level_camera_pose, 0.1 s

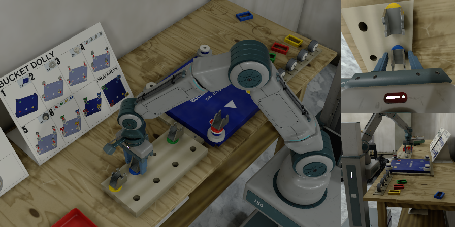R -95 1146 883, 1 100 0, -74 1 68, 52. Base. Camera 1200, 1 72 69, 100 -1 0
R476786471501600500426501568052 B500500500

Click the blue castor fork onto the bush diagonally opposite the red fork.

R476787471501600501426500568052
